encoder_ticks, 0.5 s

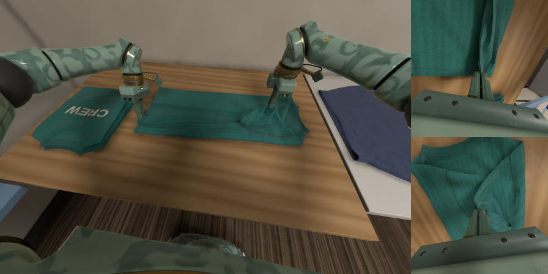R joints 104 23 -93 63 -122 107 95, 640 -177 82, -1 0 -100, -100 -1 1, 2. L joints 104 41 -105 68 -114 121 -105, 538 321 45, -40 -2 -92, -92 -1 40, 2. Torso joints 224. Base. Head 9 54. Camera 190 11 447, 58 9 -81, 15 -99 0
3226,2314,994,2765,657,3262,3130,2,3233,2514,855,2825,749,3426,854,2,224,0,0,2048,2146,2666

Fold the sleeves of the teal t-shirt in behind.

3186,2283,995,2699,654,3218,3116,0,3225,2491,841,2786,753,3437,829,2,224,0,0,2048,2145,2666
